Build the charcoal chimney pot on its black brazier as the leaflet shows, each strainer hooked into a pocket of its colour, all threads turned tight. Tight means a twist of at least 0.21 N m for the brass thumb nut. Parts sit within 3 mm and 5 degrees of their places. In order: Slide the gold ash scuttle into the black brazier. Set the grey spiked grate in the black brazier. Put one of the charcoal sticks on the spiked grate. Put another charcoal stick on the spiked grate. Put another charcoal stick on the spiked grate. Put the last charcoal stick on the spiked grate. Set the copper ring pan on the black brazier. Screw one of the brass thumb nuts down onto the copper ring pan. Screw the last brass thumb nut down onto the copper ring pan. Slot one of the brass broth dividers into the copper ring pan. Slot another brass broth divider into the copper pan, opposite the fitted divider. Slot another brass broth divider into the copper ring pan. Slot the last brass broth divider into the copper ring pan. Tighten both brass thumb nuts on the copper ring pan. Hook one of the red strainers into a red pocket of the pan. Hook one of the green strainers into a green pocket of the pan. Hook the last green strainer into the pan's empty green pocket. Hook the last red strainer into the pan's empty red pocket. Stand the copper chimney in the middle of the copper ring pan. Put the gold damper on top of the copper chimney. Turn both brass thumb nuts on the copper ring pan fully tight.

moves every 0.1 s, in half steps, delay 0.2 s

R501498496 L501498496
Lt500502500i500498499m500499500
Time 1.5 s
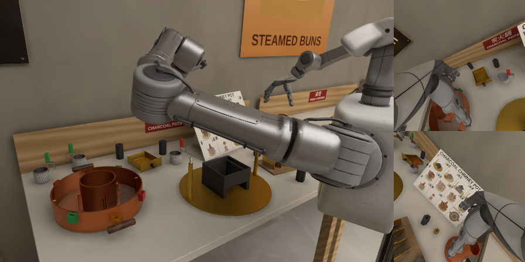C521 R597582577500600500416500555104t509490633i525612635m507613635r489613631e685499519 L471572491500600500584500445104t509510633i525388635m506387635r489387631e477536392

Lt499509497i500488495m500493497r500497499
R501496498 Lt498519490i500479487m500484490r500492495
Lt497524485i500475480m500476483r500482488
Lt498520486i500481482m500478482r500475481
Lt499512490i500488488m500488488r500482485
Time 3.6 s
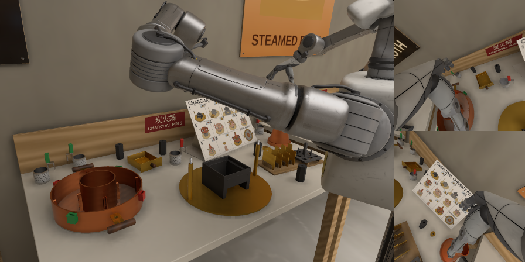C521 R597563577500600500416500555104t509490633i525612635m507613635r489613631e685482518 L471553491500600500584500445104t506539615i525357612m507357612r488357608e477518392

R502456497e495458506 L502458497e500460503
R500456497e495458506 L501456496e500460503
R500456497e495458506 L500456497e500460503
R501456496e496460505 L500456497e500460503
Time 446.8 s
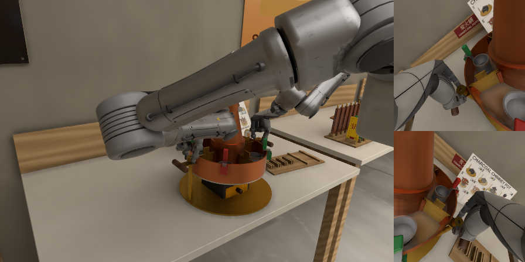C521 R562606511500600500441500581010t515532634i517569635m507547571r489545562e653510512 L494606463499600499559500419008t516466634i516430635m507453572r489455563e469545364

R501498496500538500500t505539482m500501498r500501499e464512497 L509496502501538498500t504463483m500499498r500499499
R502498497500526500500t505539482 L506496499501524498500t504463483r500499499
R501498496501514498500t505539482 L504498501501512498500t504463483m500499499
Rt505539482 Lt504463483m500499499
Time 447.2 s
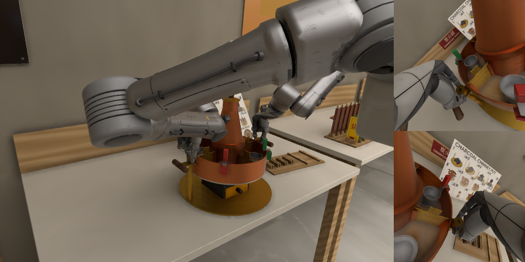C521 R562606512500600500464500593011t515531634i518569635m507548568r489546560e647513512 L494606463499600499535500406009t516466634i516430635m507453569r489454561e465538360

Rt505539482 Lt503463483
Rt505539483 Lt503463483
Rt505539482 Lt503463483
R501498498500500500500t505539482 L501498498500500500500t503463483
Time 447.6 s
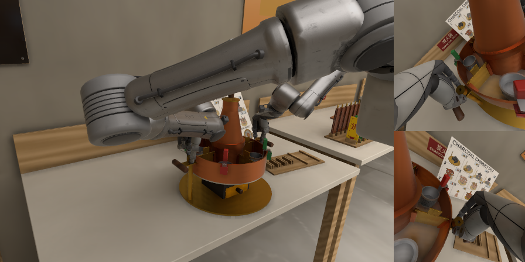C521 R562606511500600500469500595011t515532634i518569635m507548568r489546560e646513512 L494606463500600500531500405009t516466634i516430635m507451568r489454560e465537360

Rt505539482 Lt503463483
Rt505539482 Lt503463483
Rt506539482 Lt503463483
Rt506539482 Lt503463483
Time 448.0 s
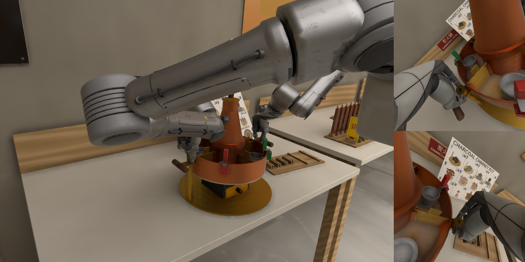C521 R562606512500600500468500595011t515532634i517568635m507548568r489546560e646513512 L494606463500600500531500405009t516466634i516430635m507451567r489454560e465537360

Rt503521493i503479493 Lt501480494i504519494
Rt500499500i500499500 Lt500501500i500501500
Ri500501500 Li500499500
hold
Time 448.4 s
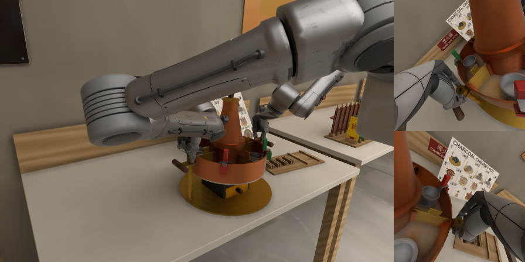C521 R562606512500600500468500595011t515531634i517569635m507548568r489546560e646513512 L494606463500600500531500405009t516466634i516430635m507451567r489454560e465537360

Rt500500499i500500499 Lt500500499i500500499
Ri500501500 Li500499500
Rt499496500i500504500m500500501 Lt499504500i500496500m500500501r500500501
Rt499493500i500507500m500499506r500498505 Lt499508500i500493500m500501506r500502505
Rt499494501i499506500m500498508 Lr500503507
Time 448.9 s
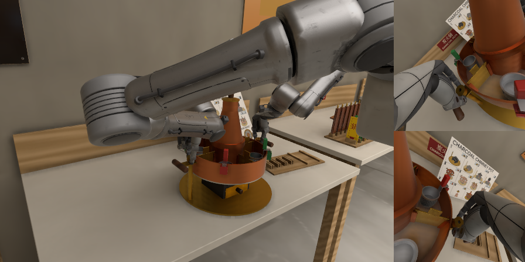C521 R562606511500600500469500595015t515529634i517571635m507548568r489546560e645513512 L494606463500600500531500405013t515469633i516427635m507451567r489454560e465537360

Rt500498500i499502500m499498508r500499506 Lt499504500i500498500m500500506r500503507
Rm499500506r500499506 Lt500500501i500501501m500500506r500501506
Rt500502500m499501504r500499506 Li500502501m500500506r500500504
Rm500500502 Lm500500502
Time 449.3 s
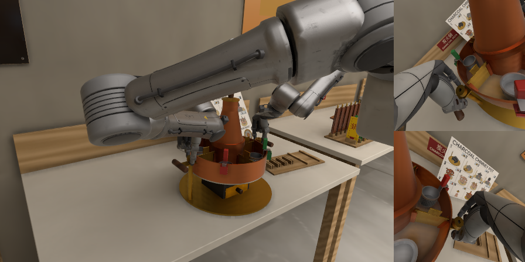C521 R562606511500600500469500595023t514523634i517578636m507546575r489544565e645513512 L494606463500600500531500405023t514476634i516421635m507452573r489457567e465537360

Rm500500502 Lm500500502
Lr500500501
hold
Lm500500501
L503498500500502500500
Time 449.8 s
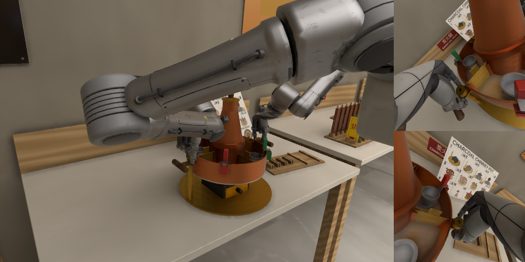C521 R562606511500600500469500595021t514525634i516577636m507546579r489543571e645513512 L494606463500600500531500405021t514475635i516423636m507453579r489457571e465537360

hold
hold
hold
R501498498500494500500
R502498497499488502500
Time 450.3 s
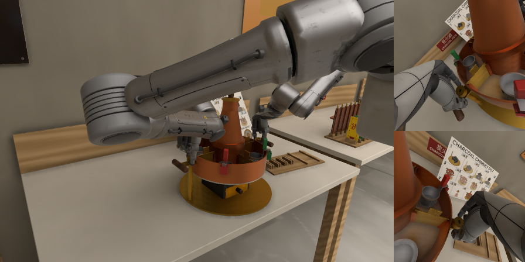C521 R562606511500600500469500595021t514525634i516577636m507546580r489543571e645513512 L494606463500600500530500405021t514475635i516423636m507453580r489457571e465537360

R502498497499478502500
R501498498502470501500
R501498498502466501500
R501498498499466502500e519484502
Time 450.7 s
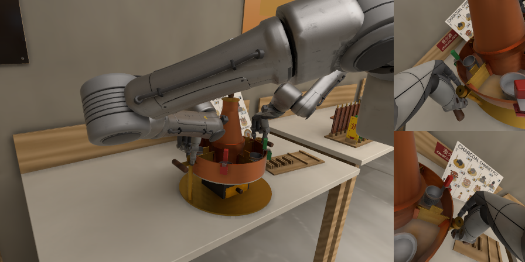C521 R562606511500600500458500591021t514525634i516577636m507546580r489543571e648513512 L494606463500600500530500405021t514475635i516423636m507453580r489457571e465537360

R503498500499466502500
R501498498500466500500
R501498498500468500500
R501498498499470502500
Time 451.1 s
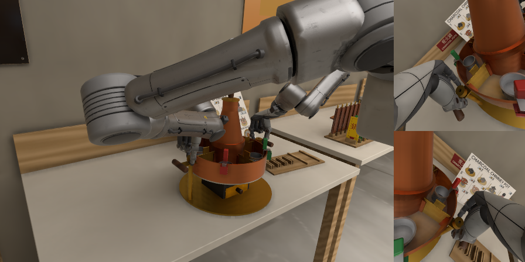C521 R562605511500600500439500579021t514525634i516577636m507546580r489543571e652510512 L494606463500600500530500405021t514475635i516423636m507453580r489457571e465536360

R503498500499476502500
R503498500500484500500
R500498497500492500500
hold
